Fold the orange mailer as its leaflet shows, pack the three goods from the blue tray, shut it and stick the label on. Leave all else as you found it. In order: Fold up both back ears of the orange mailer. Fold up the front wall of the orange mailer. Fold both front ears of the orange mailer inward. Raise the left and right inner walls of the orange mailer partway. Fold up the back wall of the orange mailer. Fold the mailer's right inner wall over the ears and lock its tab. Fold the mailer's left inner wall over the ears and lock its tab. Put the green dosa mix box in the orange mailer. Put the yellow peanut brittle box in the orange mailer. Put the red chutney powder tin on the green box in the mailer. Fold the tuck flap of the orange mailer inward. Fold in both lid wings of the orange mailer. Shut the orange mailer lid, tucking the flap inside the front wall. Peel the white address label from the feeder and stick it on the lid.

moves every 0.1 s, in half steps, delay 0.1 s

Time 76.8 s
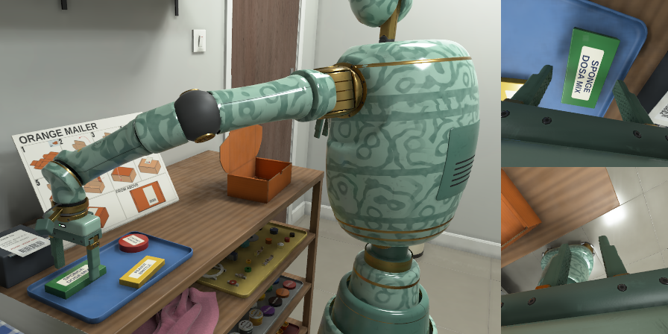C517 R568589646488599512568500573040e643516656 L417624456500600500409500542085e481536450

hold
L500500500500500502497
hold
L500498498500500500497
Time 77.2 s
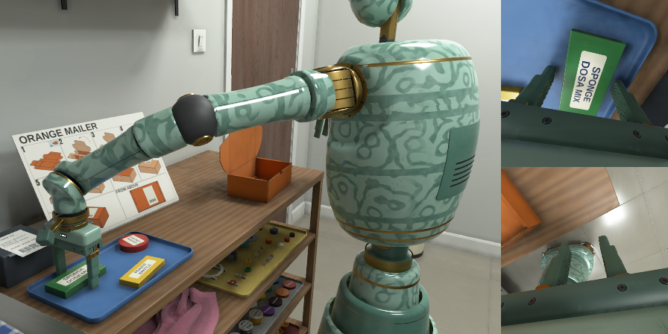C517 R568589646488599512568500573040e643516656 L417628456500600500409500542079e480538452

hold
L502500500500500500497
hold
L500498500500500500497
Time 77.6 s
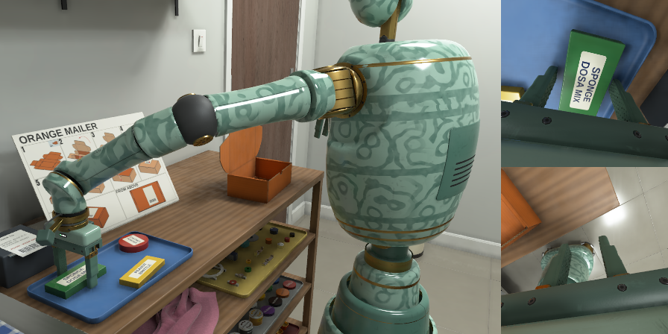C517 R568589646488599512568500573040e643516656 L417628456500600500409500542073e480538452

L500498498
L500498500500500500497
hold
L500500500500500500497
